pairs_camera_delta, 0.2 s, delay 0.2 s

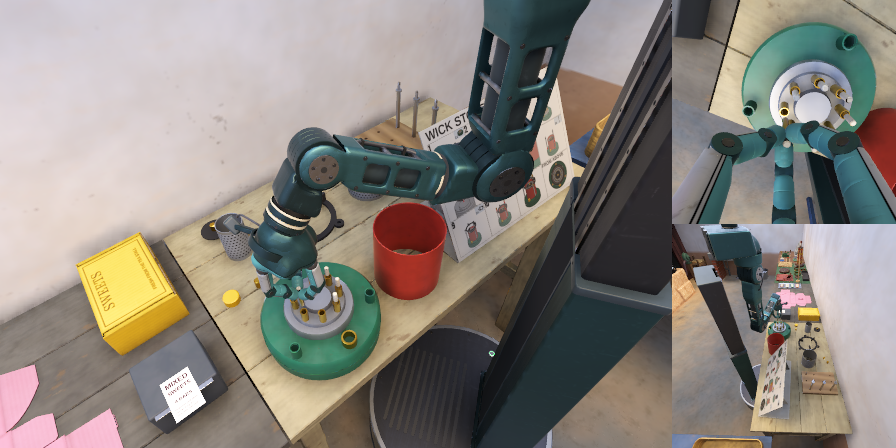R -63 108 638, 9 68 72, 83 -45 32, 2, tips 0 -7 152, 9 5 152, -9 5 152. Base. Camera 707, -9 -69 -72

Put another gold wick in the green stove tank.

position x=+0 y=+11 z=+11 rotation rx=-0.2 ry=-0.2 rz=+0.2 grip=-2 thumb thumb_x=+0 thumb_y=+10 thumb_z=-6 index index_x=-17 index_y=-8 index_z=-11 middle middle_x=+16 middle_y=-7 middle_z=-10 | base forward=+0 left=+0 turn_left=+0.0
